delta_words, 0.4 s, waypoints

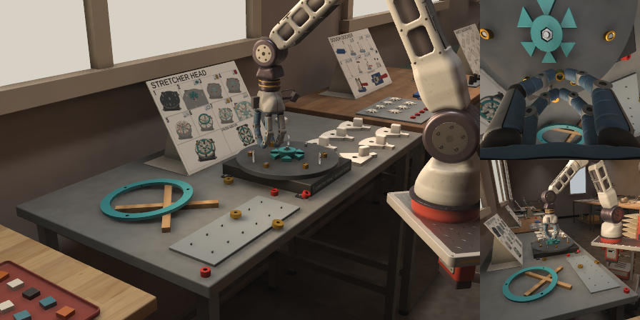R 71 473 1454, -2 100 -1, 43 0 -90, 10, tips 18 -13 146, 18 13 146, -18 4 147, -18 -7 146. Base. Camera 584, -1 34 94, 100 2 0

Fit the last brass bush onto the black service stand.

R right 66 away 82 cw 19 close 10t500509496i500486494m500484492r500515493 B500500500
